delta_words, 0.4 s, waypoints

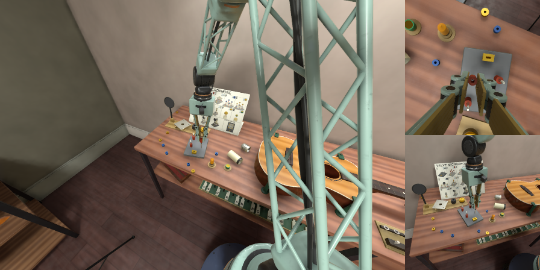R -6 546 586, -3 99 -14, -98 0 20, 16. Base. Head -5 42. Camera 653, 0 67 74, 100 0 0

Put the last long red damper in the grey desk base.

R down 44 tipaway 0 close 16 B500500500
